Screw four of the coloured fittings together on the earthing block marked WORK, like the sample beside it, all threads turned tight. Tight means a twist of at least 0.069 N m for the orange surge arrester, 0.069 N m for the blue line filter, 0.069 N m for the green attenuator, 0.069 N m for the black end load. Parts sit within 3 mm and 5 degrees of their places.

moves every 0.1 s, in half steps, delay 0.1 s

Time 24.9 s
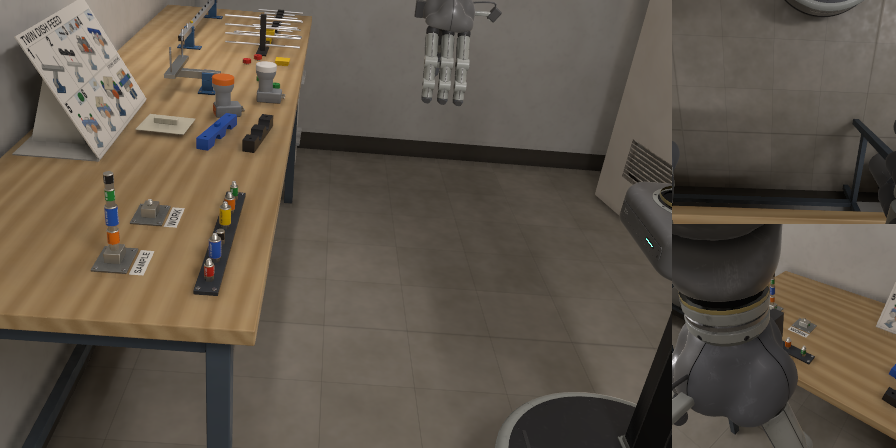C528 R559602599500600500497500400152t500408676i530590678m500590678r470590678e650523560

hold
B503500500
B510500500
B519500500
B529500500
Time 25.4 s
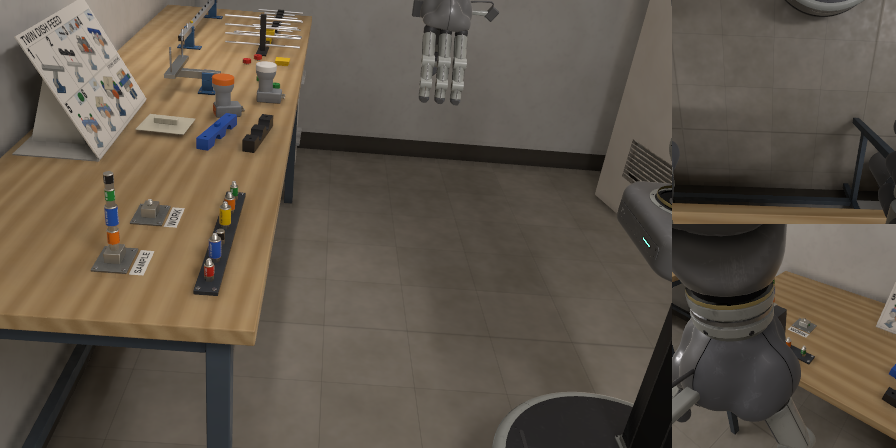C528 R557602599500600500497500400152t500408676i530590678m500590678r470590678e648522561

B538500501
B546500501
B553500501
B559500501
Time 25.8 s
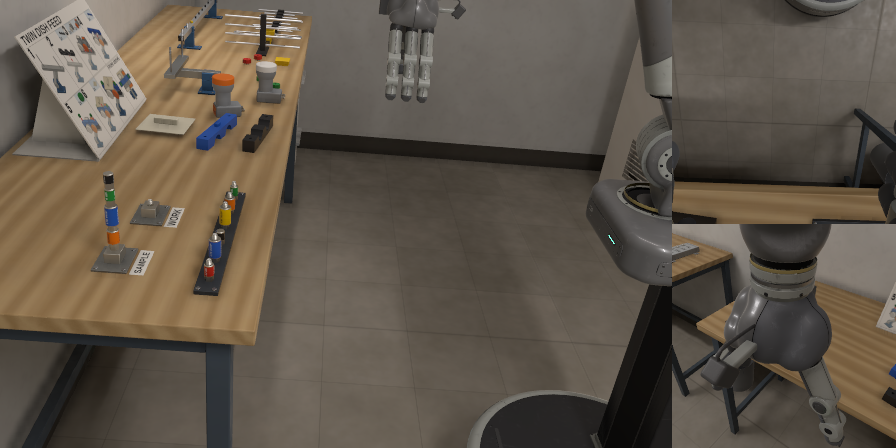C528 R539602599500600500498500400152t500408676i530590678m500590678r470590678e632522561

B563500501
B565500500
B567500500
B568500501
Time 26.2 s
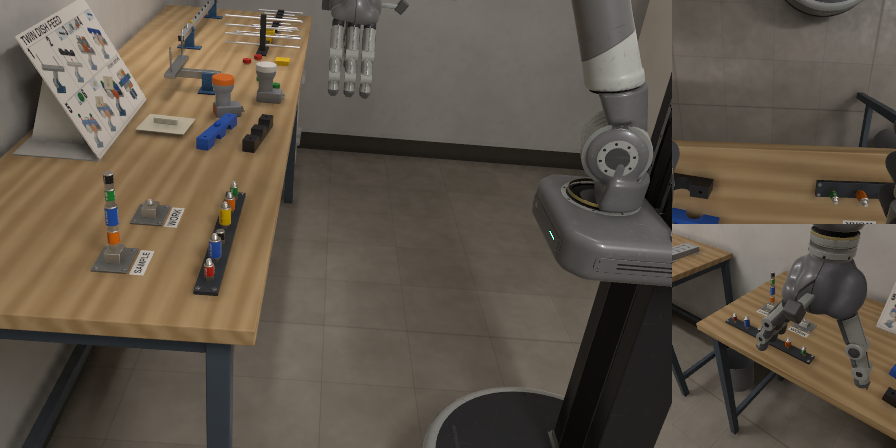C528 R510602599500600500498500400152t500408676i530590678m500590678r470590678e605523561

B566500501
B563500501
B559500501
B554500501
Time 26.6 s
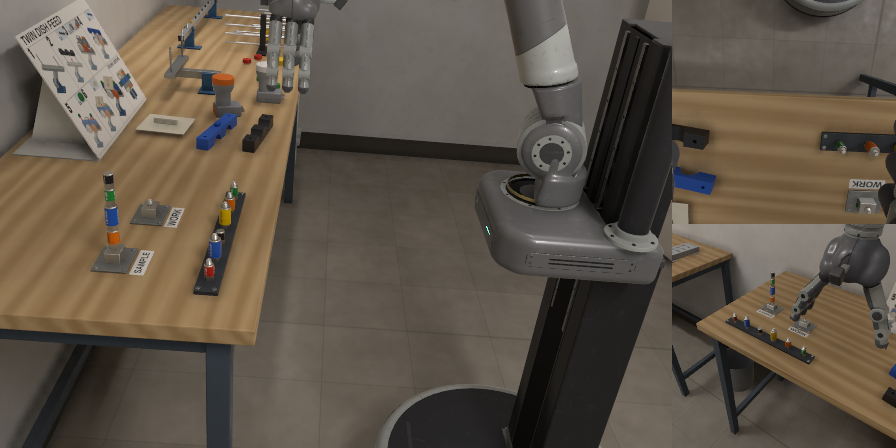C528 R481602599500600500498500400152t500408676i530590678m500590678r470590678e575523562

B547500500
B539500500
B530500500
B521500501
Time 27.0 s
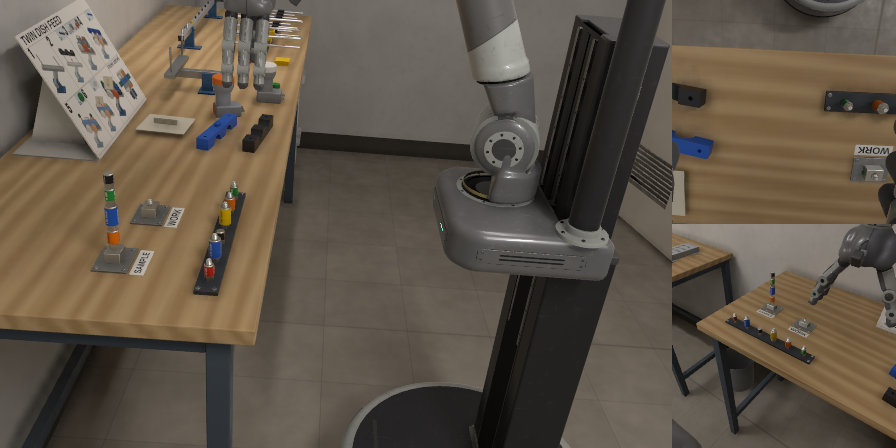C528 R461602600500600500498500400152t500408676i530590678m500590678r470590678e554523562

B512500500
hold
hold
hold
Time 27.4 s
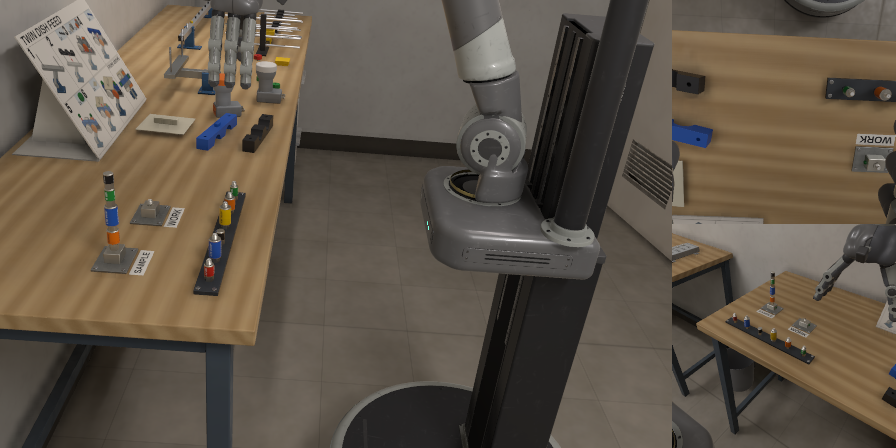C528 R457602600500600500498500400152t500408676i530590678m500590678r470590678e548523562

hold
hold
hold
hold
Ri500505498r500505498
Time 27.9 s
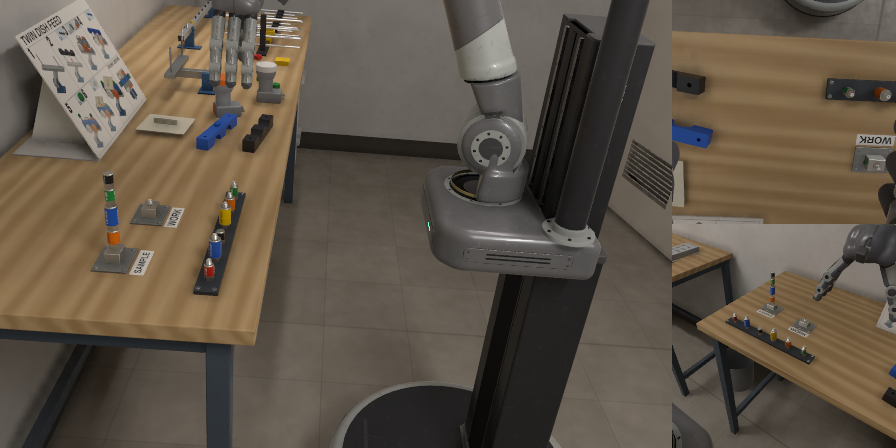C528 R457602600500600500498500400152t500408676i530590678m500590678r470590678e548523562

Ri500516492r500516492
Ri500522488r500522488
Ri500523486r500523486
Ri500516489r500516489
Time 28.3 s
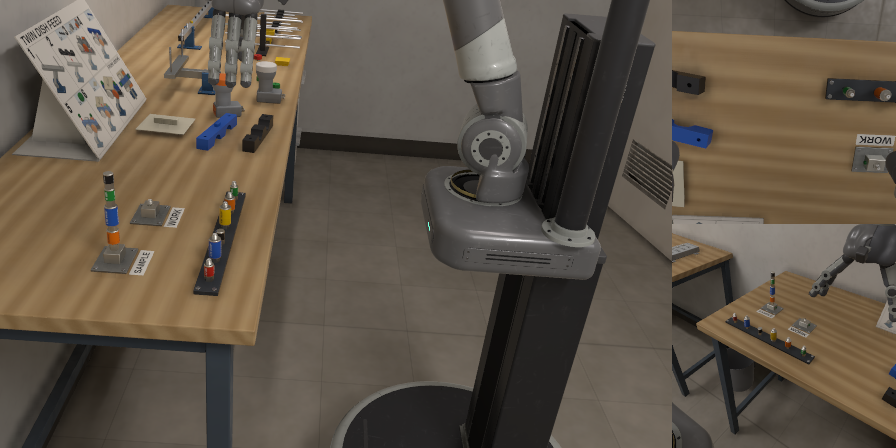C528 R457602600500600500498500400152t500408676i530607670m500590678r470607670e548523562

Ri500513490r500513490
Ri500509493r500509493
hold
Rt500504500m500497500
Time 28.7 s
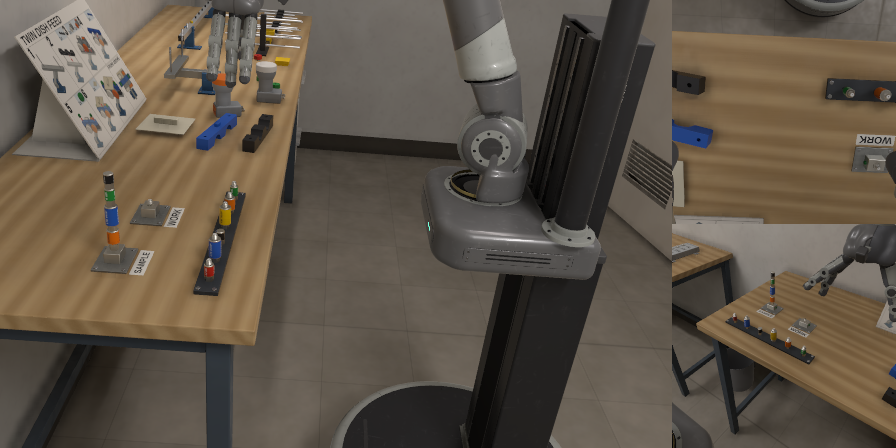C528 R457602600500600500498500400152t500407676i530624658m500590678r470624658e548523562

R500508493500506500500t500512500m500489500
R500520484500514500500m500488500
R503534469500524500500t500510499m500489499
R503548453500534500500t500508499m500490499
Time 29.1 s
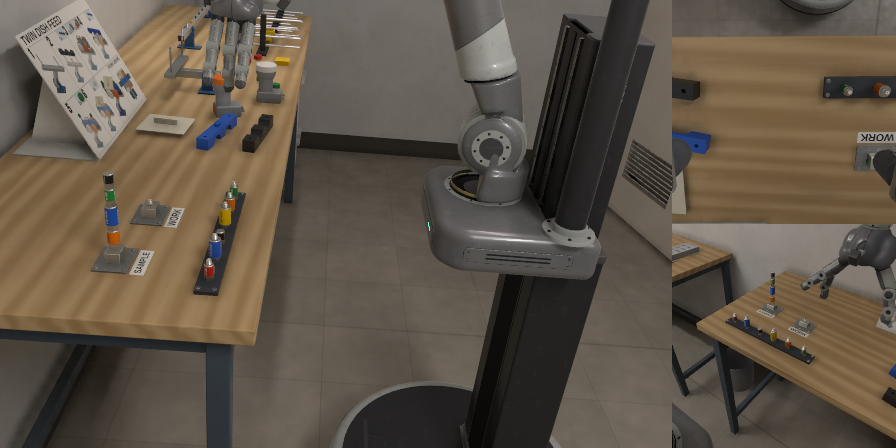C528 R457605597500600500490500400137t500418676i530625657m500579679r470625657e548522562

R503562434500538500500t500507500m500489500
R504572420500540500500t500507500m500488500
R505578416500540500500t500507500m500488500
R506580414500540500500t500507500m500488500
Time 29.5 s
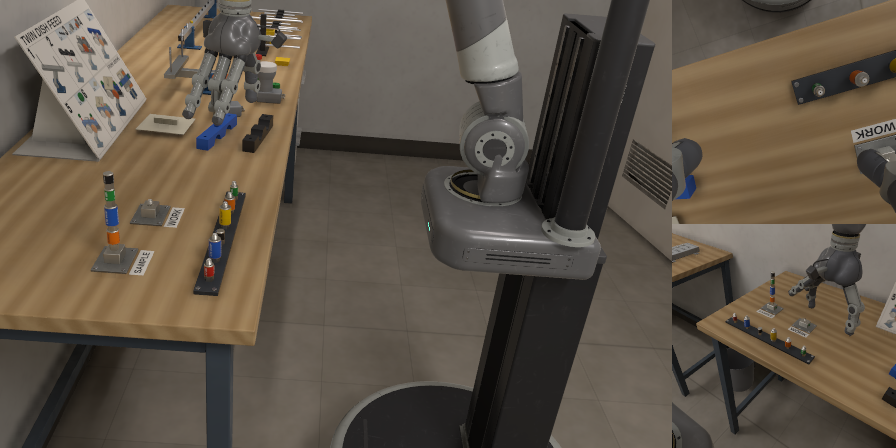C528 R458618584500600500465500406119t500425676i530625657m500567678r470625657e549522558

R504578413499540502500t500508500m500488500
R505576416499540502500t500508500m500488500
R504568428500540500500t500509500m500488500
R502556443500538500500t500509500m500488500
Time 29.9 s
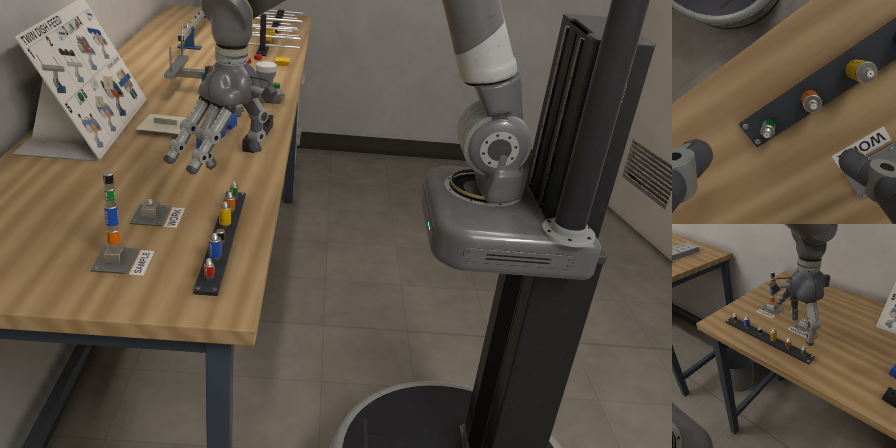C528 R459637563501600500435501424093t500434676i530625657m500551678r470625657e546523554

R502540462499530502500t500510500m500488500
R503526476499520502500t500510500m500488500
R502512489t500510500m500488500
R499504497499502502500t500509500m500489500
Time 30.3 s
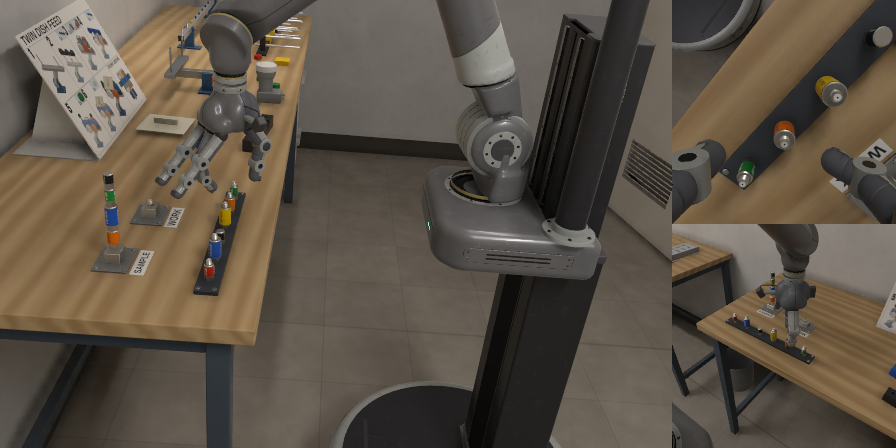C528 R460645556501600500421501438069t500445676i530625657m500537678r470625657e543524551

Rt500511500m500495500
Rt500512500m500496500
Rt500512500
R500502500t500512499m500498500
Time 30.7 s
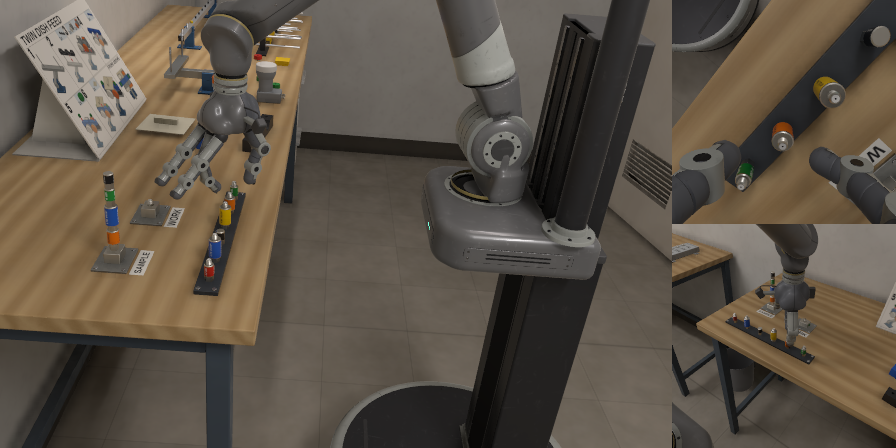C528 R459646556500600500421500439049t500457676i530625657m500529678r470625657e543524551

R502514501
R502528501t500503499i500499501m500494499r500499501
R502538501t500503500i500500499m500499500r500500499
R502538501t500504500m500497500
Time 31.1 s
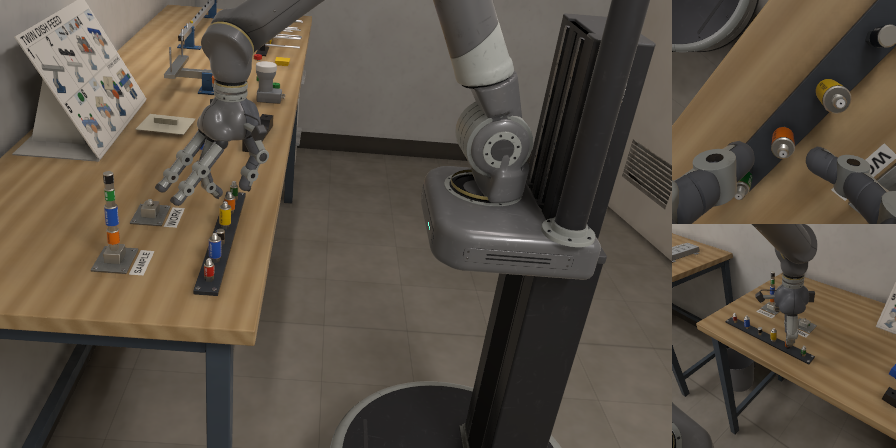C528 R460650556500600500421500439037t500465676i530625657m500526678r470625657e542524551

R500528500i500500499r500500499
R500518500t500504500m500496500
R500510500t500504500m500495500
R499506502t500504500
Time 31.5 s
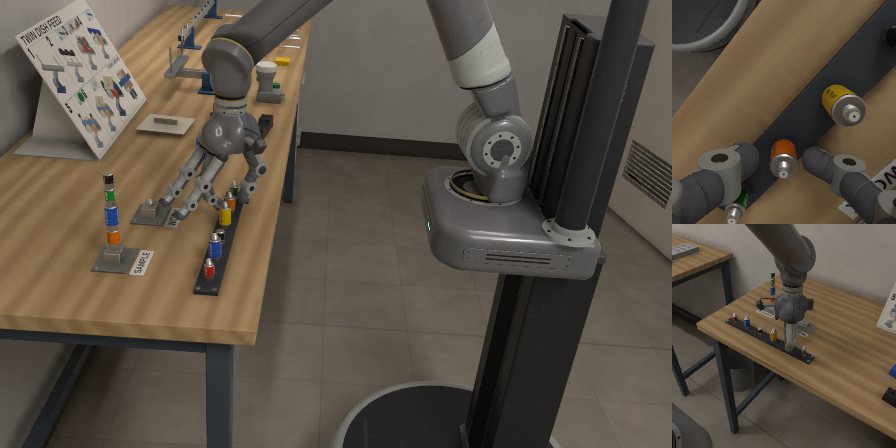C528 R460656556500600500421500439031t500469676i530619662m500523678r470619662e538526551

Rt500504500m500496500
R500502500t500504500m500495500
Rt500504500
Rt500504500m500495500
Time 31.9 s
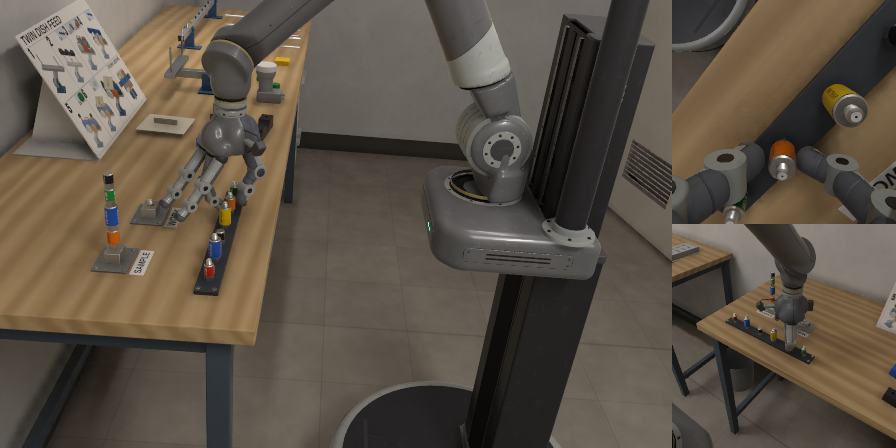C528 R459656556500600500421500439021t500474676i530619662m500518678r470619662e538526551

Rt500504500m500501500
Rt500504500m500501500
R502498501500496500500t500501500m500495499
R502488501500482500500t500504499i500503498m500487496r500503498
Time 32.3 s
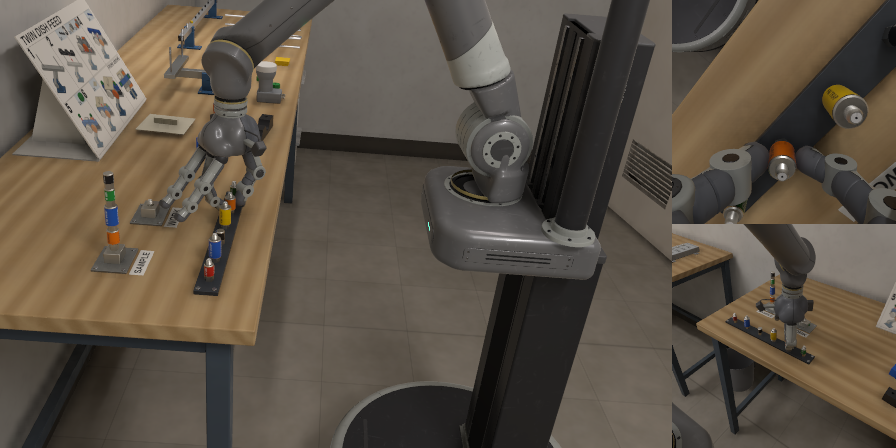C528 R460656556500600500421500438018t500477676i530619662m500519678r470619662e537526551

R500476500500464500500t500508497i500499501m500481493r500499501
R491462499500436500500t500510496i500494504m500481492r500494504
R482456498500414500500t500512496i500491507r500491507
R461458495501406498500i500492506r500492506
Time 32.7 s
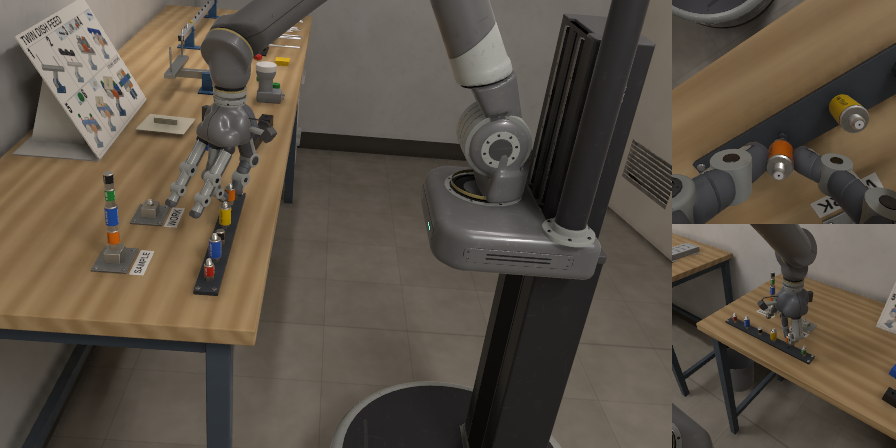C528 R458650556499600500450500414014t500477676i530616664m500515678r470616664e540525552

R437462492501404498500i500492505r500492505
R417474489500402500500t500511496i500493504r500493504
R406490489500402500500i500494504r500494504
R404498488500402500500i500493504r500493504
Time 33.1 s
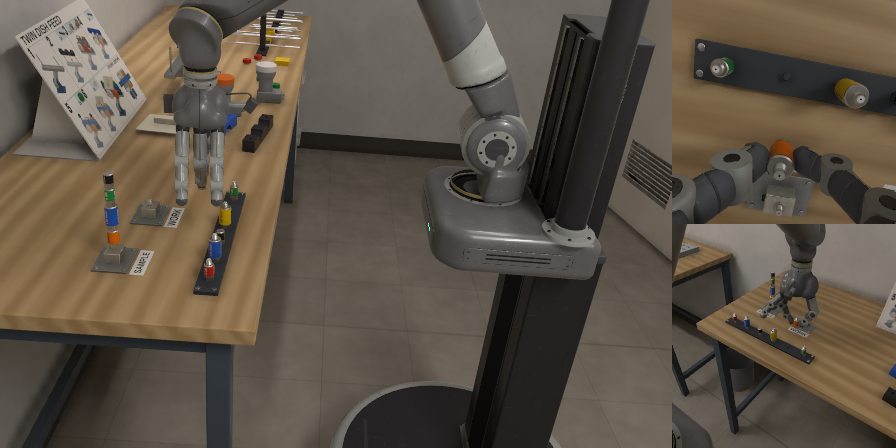C528 R444643554500600500522500402014t500478675i530607671m500515678r470607671e534528555

R409500489500404500500
R421500491499412502500i500497502r500497502
R443500493499432502500i500497501r500497501
R465500495501456503500
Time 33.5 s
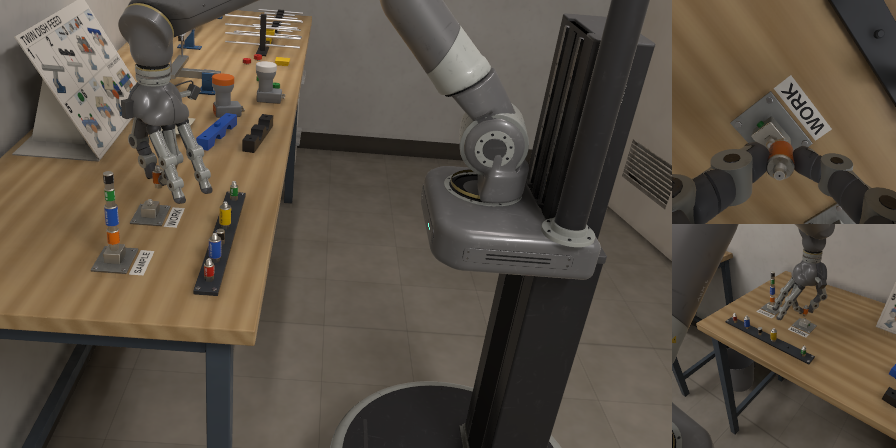C528 R425643552501600500579499439014t500478675i530602674m500515678r470602674e518539560

R485498498501480503500
R497498501499494502500i500497501r500497501
Ri500496502r500496502
hold
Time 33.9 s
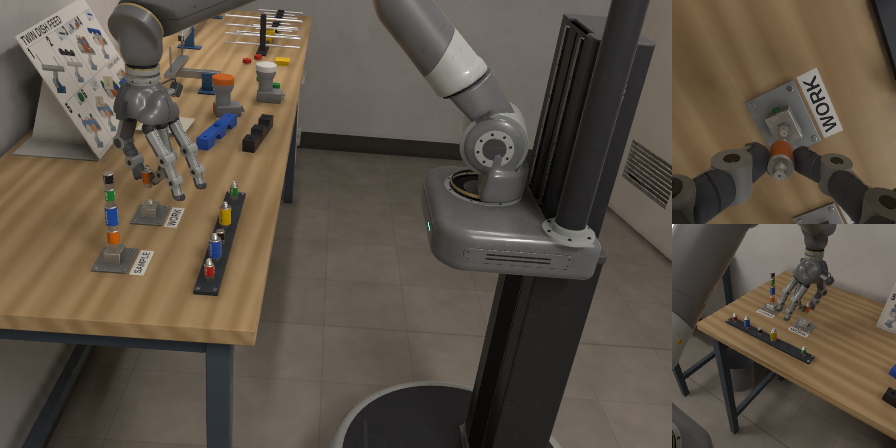C528 R422643551500600500587500451014t500478675i530598675m500515678r470598675e515542561

R501502498
R503510499
R503520499
R503526499e495504492
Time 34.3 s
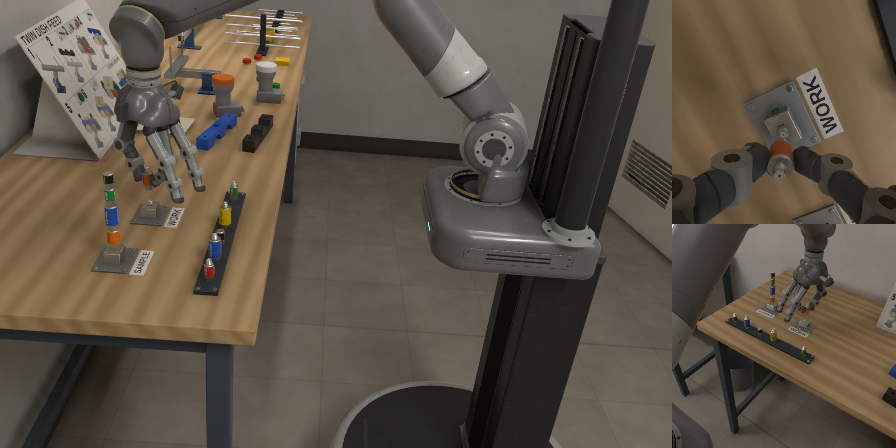C528 R422644551500600500587500451014t500478675i530595677m500515678r470595677e515542561

R503526499
R501520498
R500514500
R500510500
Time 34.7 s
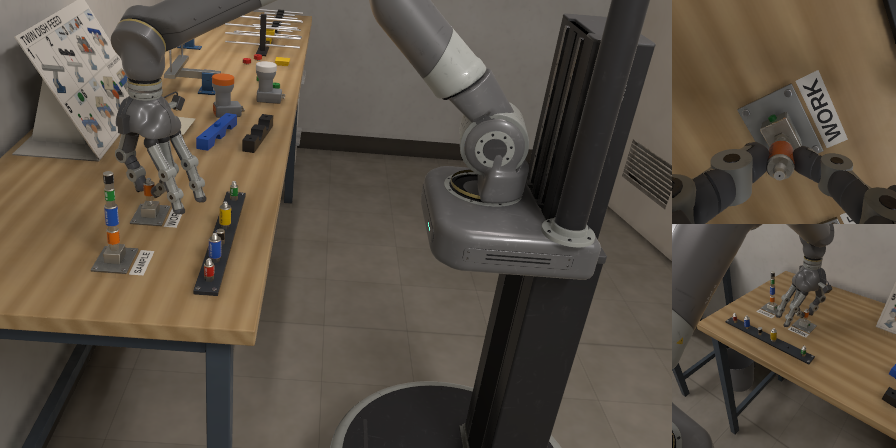C528 R422650551500600500587500451014t500478675i530595677m500515678r470595677e514543560

R500508500
hold
hold
R500502500500534500500
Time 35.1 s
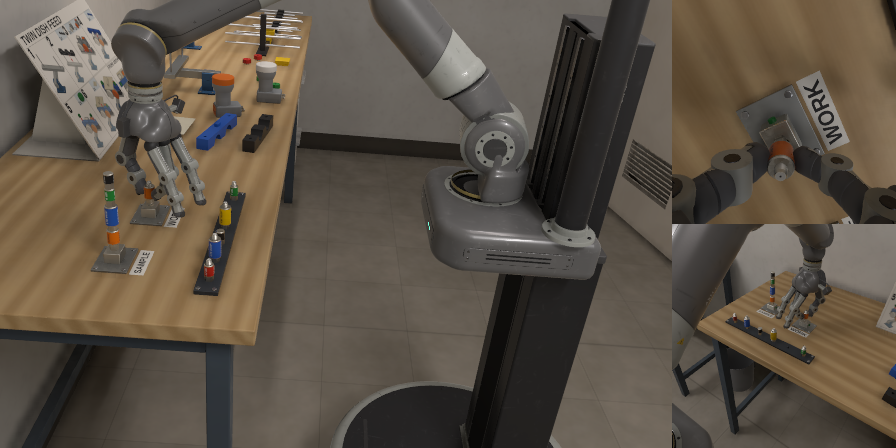C528 R422651551500600500587500451014t500478675i530595677m500515678r470595677e513544560

R500502500500568500500
R500502500500588500500
R500502500500598500500
R500502500500604500500
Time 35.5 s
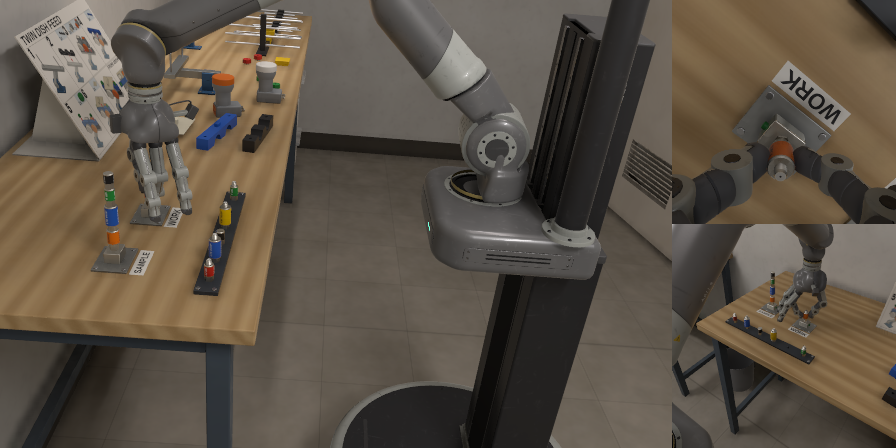C528 R422651551500600500550500413014t500478675i530595677m500515678r470595677e513543557

R500502500500606500500
R500502500500606500500
R502504501498608499500
R502504501498610499500
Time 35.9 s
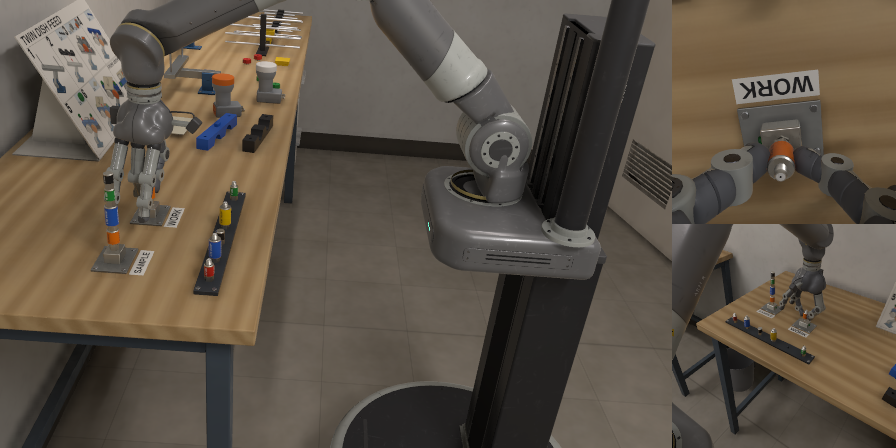C528 R422651551500600500472500404014t500478675i530595677m500515678r470595677e513543551

R502502501500608500500
R502502501501608498500
R502504501498610499500e497506463
R502504501500610500500
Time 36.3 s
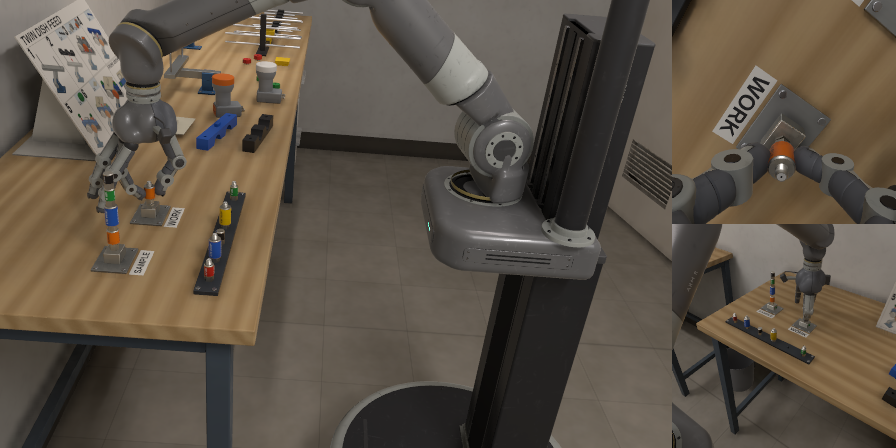C528 R422651551500600500410500456014t500478675i530595677m500516678r470595677e513544545

R503504499500608500500
R503504499500608500500
R504504500498608499500
R503504499498610499500
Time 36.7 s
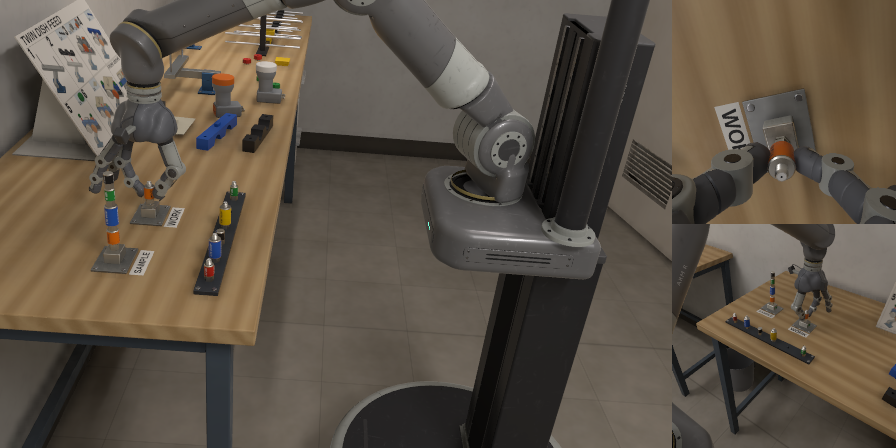C528 R422651551499600500407499537014t500478675i530595677m500516678r470595677e513545538

R503504499501610498500
R504504498501610498500
R504504498500610500500
R504504498500608500500
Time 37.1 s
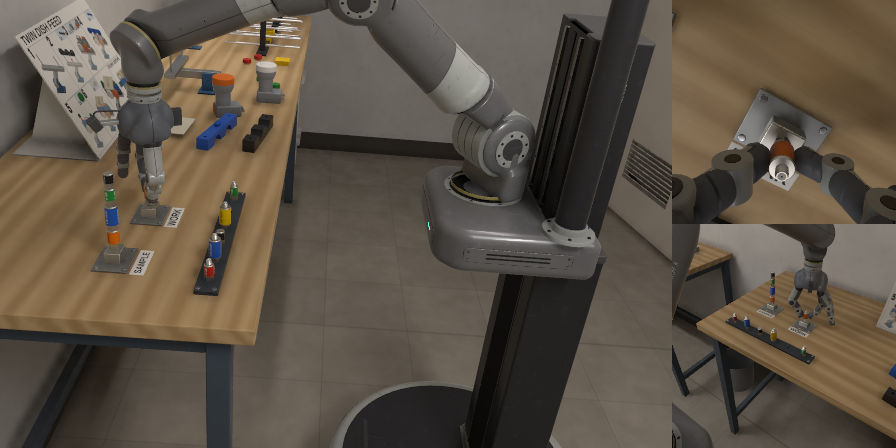C528 R422651552500600500466500594014t500478675i530595677m500516678r470595677e512547531

R504504498498608499500
R504504498498610499500e496524457
R502504497500610500500
R502504497500608500500
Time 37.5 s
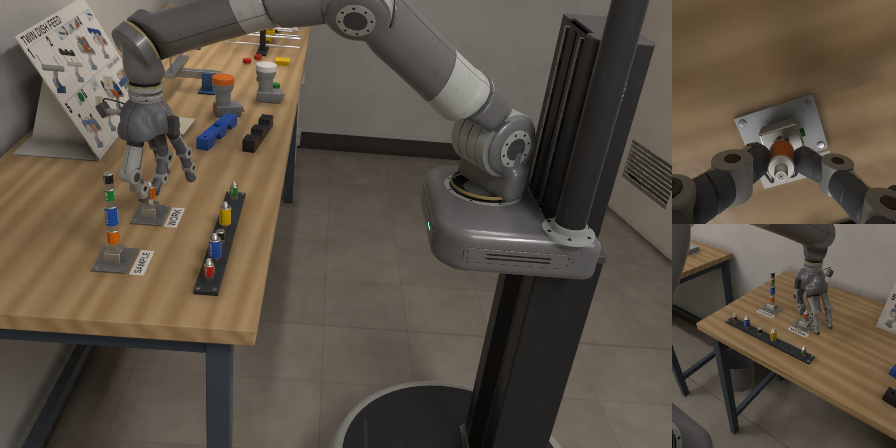C528 R422651552500600500547500588014t500478675i530595677m500516678r470595677e512551523

R502504497500608500500
R501504498498610499500
R501504498498610499500
R501504498501608498500
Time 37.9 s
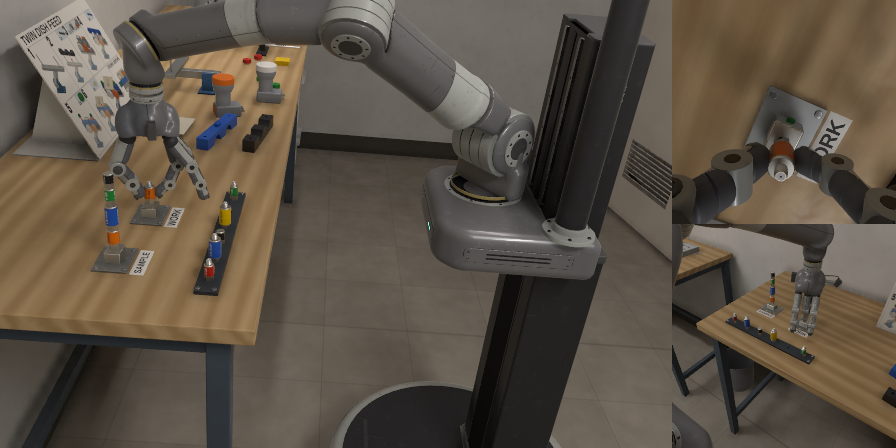C528 R422651551499600500597501524014t500478675i530595677m500516678r470595677e511557514

R501504498501608498500
R501504498500598500500
R501504498500584500500t500509497m500484494
R500504500500550500500t500504499m500493498
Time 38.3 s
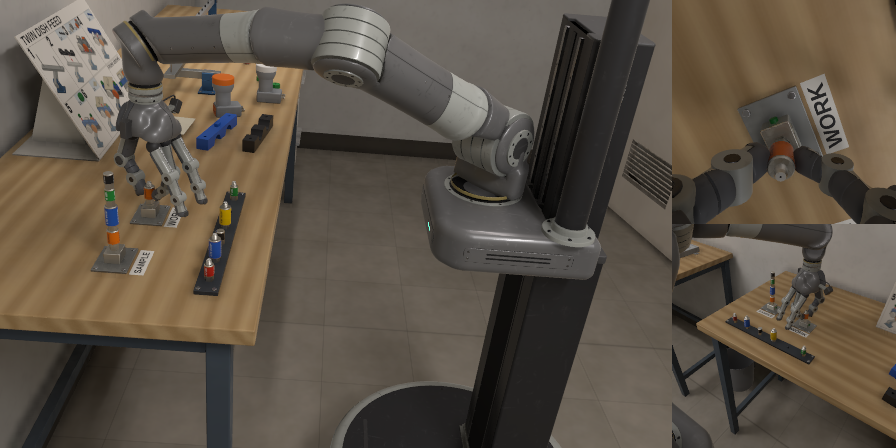C528 R422651551500600500586500450014t500478675i530595677m500516678r470595677e509566506

R500504500500510500500t500499500m500501500
R502504501498470499500t500498500m500502500
R500504500498438499500t500497500m500503500e502482515
R500502500500412500500t500496500m500504500
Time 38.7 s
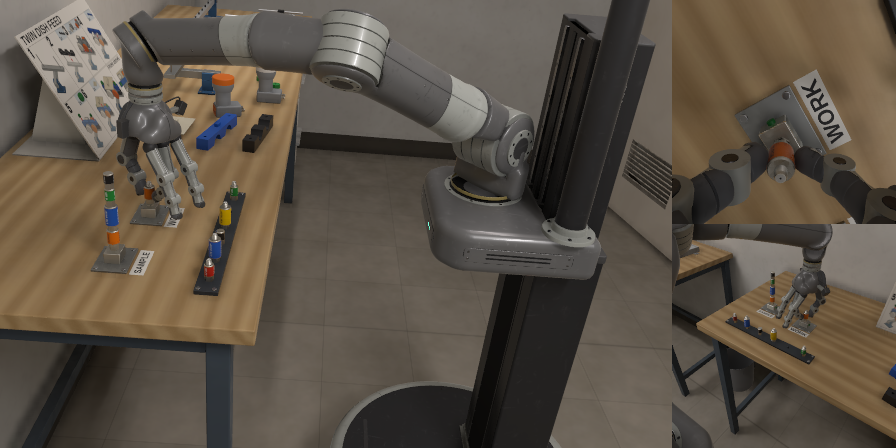C528 R422652551500600500588500452018t500476675i530595677m500518678r470595677e509567505

R500500500500398500500t500495500i500512493m500507500r500512493
R500498500500394500500t500497500i500517491r500517491
R499498502500392500500t500500501i500520487r500523485
R500498500500392500500t500501500i500516489r500517488
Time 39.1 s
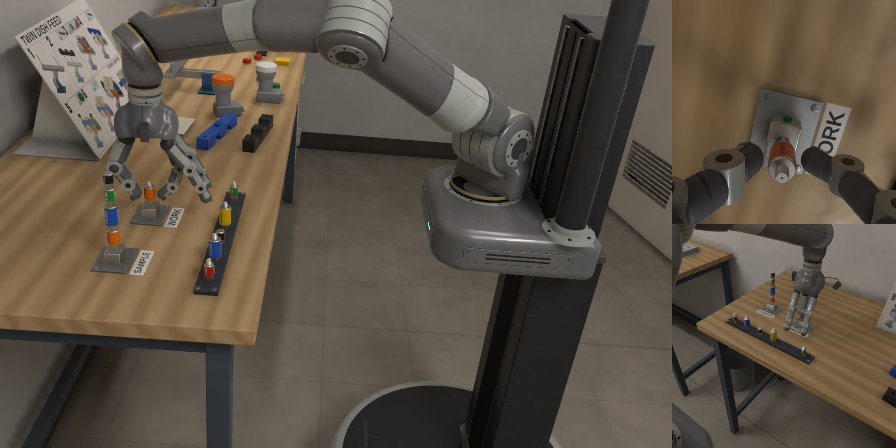C528 R422652551500600500596500527029t500472675i530607670m500524678r470608670e510560512

R500498500500392500500i500513490r500513490
R500500500500392500500i500509493r500508494
R500500500500392500500i500506495
R500500500500392500500r500501499
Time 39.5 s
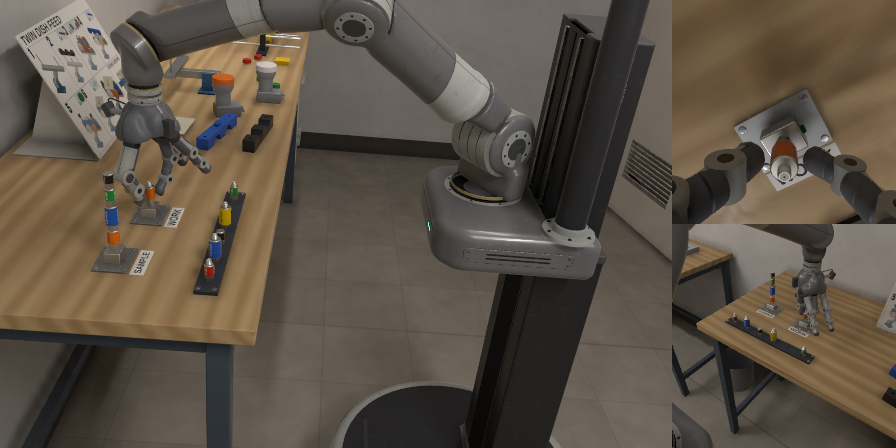C528 R422652551500600500544499590028t500473676i530622659m500525678r470624658e511553520

R500498500499392502500
R500498500498392499500
R500498500498392499500r500503497
R499500502500392500500
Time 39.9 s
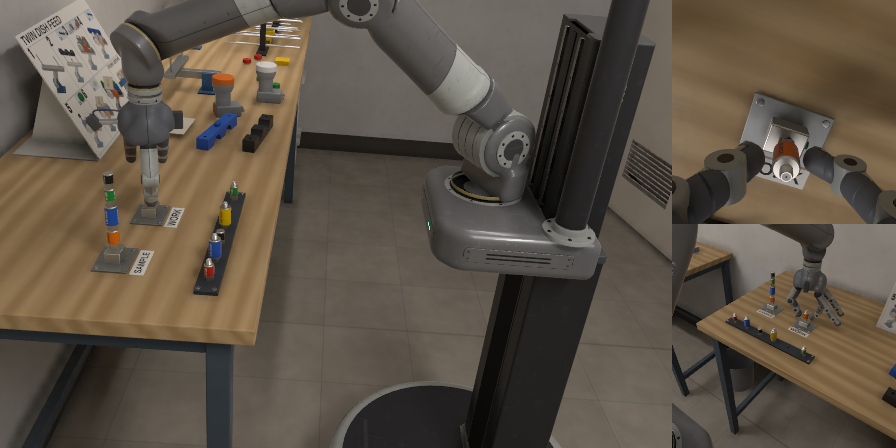C528 R422651551500600500463500593028t500473676i530624657m500525678r470622660e512548529

R501500503500392500500e502490527
R500498500500392500500
R498500499500392500500
R500500500500392500500
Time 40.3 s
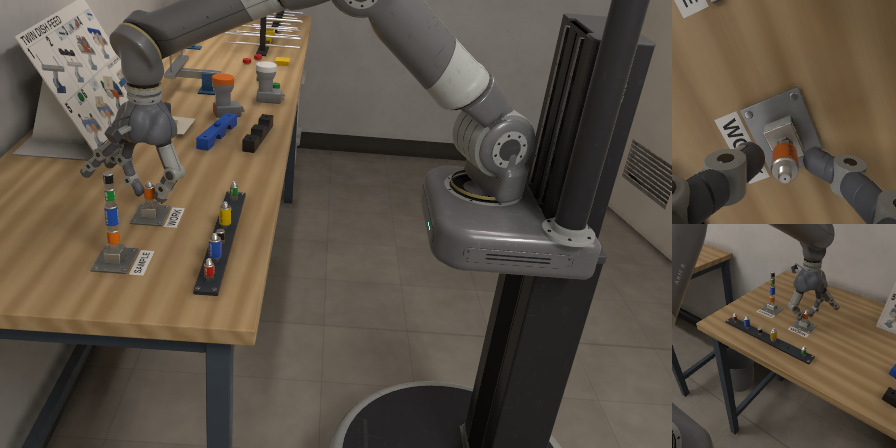C528 R422651551500600500406500535028t500473676i530624657m500525678r470622659e513546536

R502500501500392500500
R502498501500394500500
R500500500500394500500
R499500502500392500500
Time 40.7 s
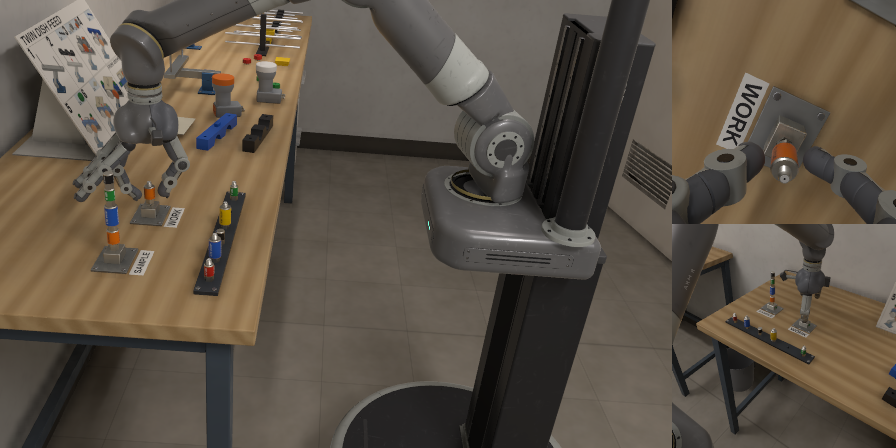C528 R422651551500600500411500454028t500473676i530624657m500525678r470622659e513544544

R500500500500392500500
R500500500500394500500
R500500500500396500500
R500498500501398498500
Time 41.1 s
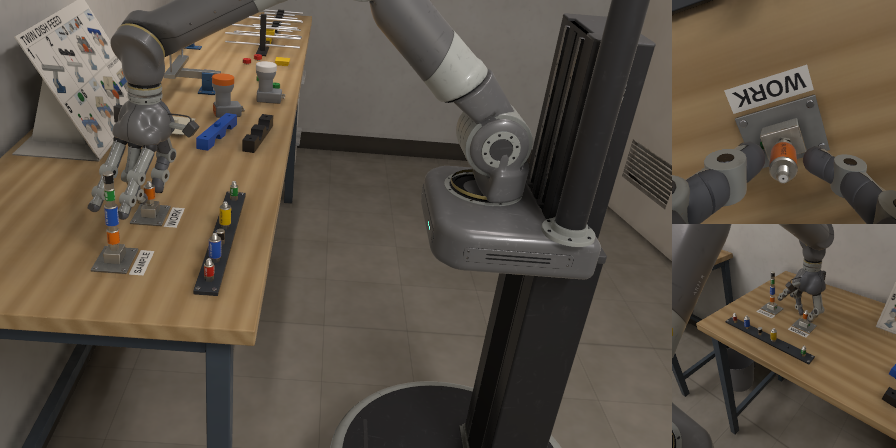C528 R422651551500600500474500403028t500473676i530624657m500525678r470622659e513543551

R500498500501398498500
R500500500500398500500e499502521
R499500502500398500500
R500500500500406500500t500504500m500494500r500502498
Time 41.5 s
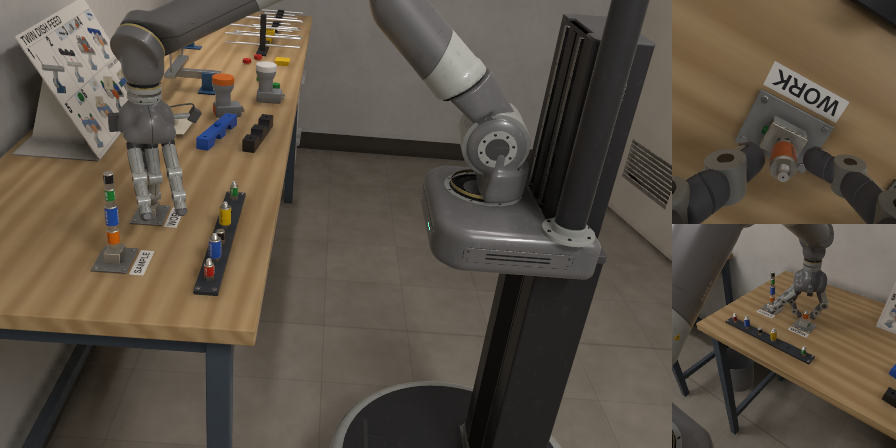C528 R422651551500600500550500414028t500473676i530624657m500525678r470622659e513543556

R500500500500420500500
R500500500500446500500
R500500500500476500500t500504501m500494500r500503497
Rt500504501m500494500
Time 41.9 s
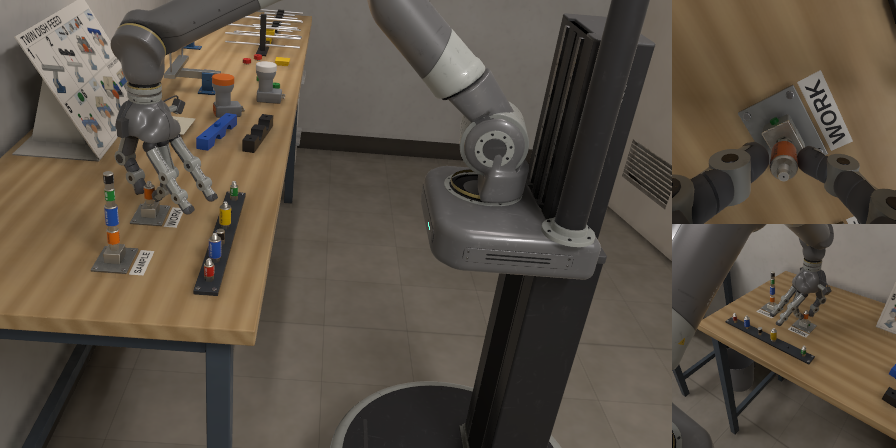C528 R422651551500600500587500450020t500477676i530624657m500520678r470621660e513544560

Rt500504500m500499499
Rt500502499m500496498
R500502500500518500500t500506497i500496503m500489495r500501499
R500500500500550500500t500510496i500493506m500482493r500497502
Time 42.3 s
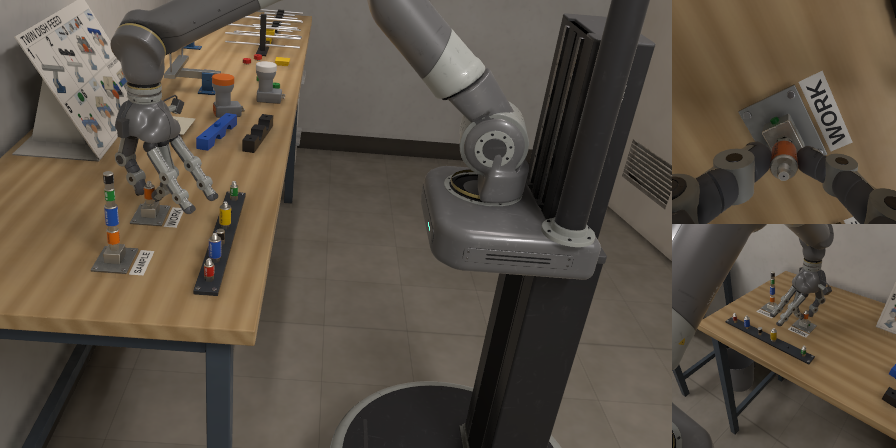C528 R422651551500600500586500449016t500479676i530624657m500519678r470621660e513544561

R500500500500578500500t500511496i500492506m500480493r500494505
R500500500500594500500i500492506m500481493r500493505
R500498500500600500500i500492506m500482493r500495504
R500500500500602500500t500511496i500492505r500496503
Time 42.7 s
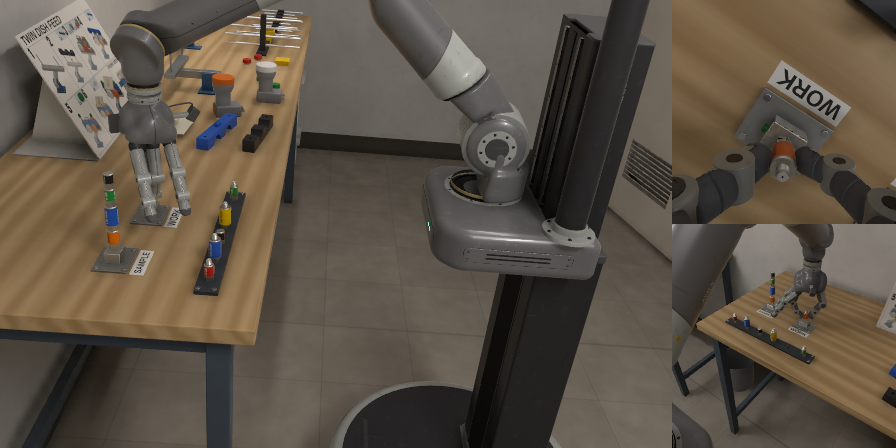C528 R422651551500600500541500409014t500479676i530615664m500517678r470612667e513544557

R502500501500604500500i500492505r500494504
R502500501500604500500i500492505r500497502e501498468
R502500501500604500500i500492505
R502500501500606500500i500492504r500499501
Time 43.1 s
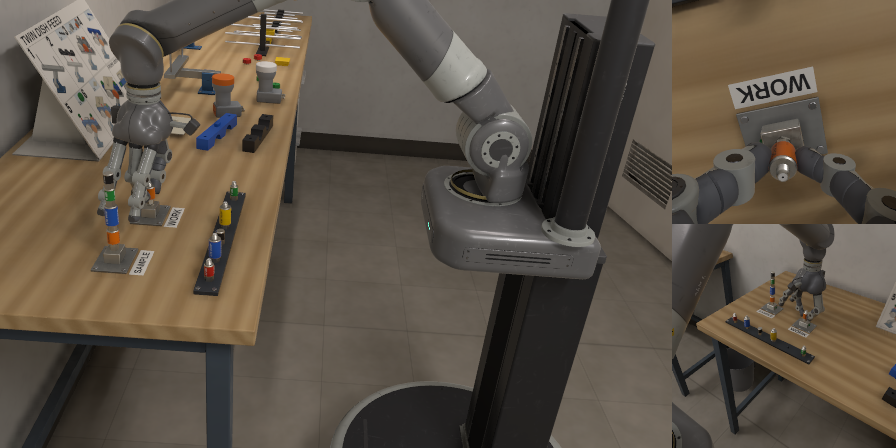C528 R422651551500600500463500407014t500479676i530606670m500517678r470607671e513544551

R502500501500608500500i500491504
R503500499500608500500i500493504
R503500499500608500500i500495503r500501500
R503500499500608500500
